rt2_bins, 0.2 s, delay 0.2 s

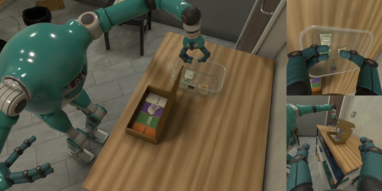R 328 -346 176, 38 92 -7, 90 -34 28, 126, tips 0 -75 146, 12 74 147, -12 74 147. L 600 330 100, 26 5 -96, 95 15 26, 24, tips 0 21 130, 12 -20 131, -12 -20 131. Base. Camera 717 -402 818, -27 51 -82, 88 47 1

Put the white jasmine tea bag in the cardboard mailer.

0 128 128 128 128 128 128 0 128 128 128 128 128 128 128 128 128 129 128 104 125 147 126 206 128 128 128 128 128 128 128 128 128 128 128 128
